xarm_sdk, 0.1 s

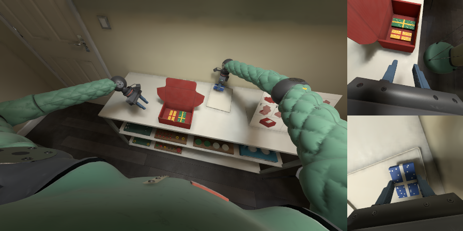R 1035 -210 50, 0 0 -100, 97 -26 0, 58. L 598 321 153, 5 -58 -81, -100 4 -9, 40. Base. Head 12 54. Camera 137 20 759, 56 12 -82, 21 -98 0
right.set_servo_cartesian([1034.6, -209.6, 50.5, 179.8, 0.1, 74.9])
right.set_gripper_position(445)
left.set_servo_cartesian([598.3, 321.0, 153.3, -173.9, -35.1, -95.7])
left.set_gripper_position(309)
base.move(0.0, 0.0, 0.0)
head.move(12.4, 54.2)

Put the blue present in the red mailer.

right.set_servo_cartesian([1025.3, -208.1, 103.0, 179.7, 0.0, 74.3])
right.set_gripper_position(416)
left.set_servo_cartesian([597.6, 320.5, 153.9, -173.9, -35.1, -95.7])
head.move(12.4, 54.1)
